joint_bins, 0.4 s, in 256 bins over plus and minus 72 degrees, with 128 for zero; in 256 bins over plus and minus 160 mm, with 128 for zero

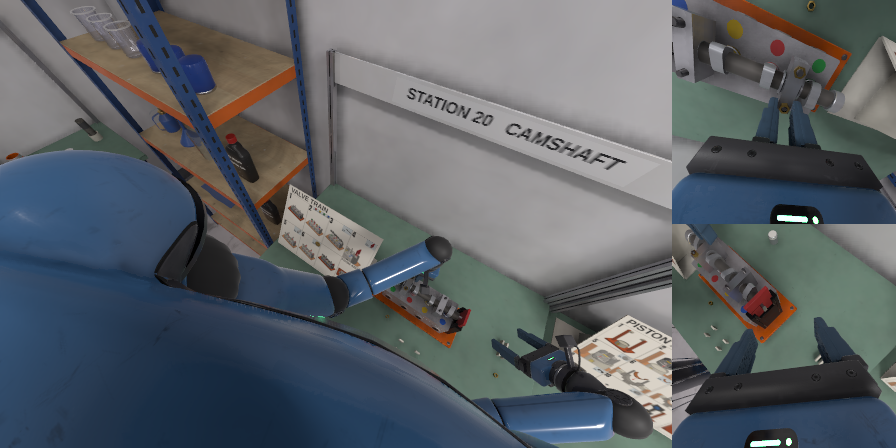R joints 56 -3 109 42 -109 92, 368 -392 206, 45 45 -77, 71 -70 0, 80. L joints -40 21 77 0 -98 42, 452 -97 150, 0 0 -100, -4 100 0, 19. Torso joints 845. Base. Camera 91 31 936, 46 24 -85, 46 -89 0

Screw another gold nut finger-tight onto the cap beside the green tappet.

128 128 128 128 128 128 218 128 128 128 128 128 217 51 128 128 128 128
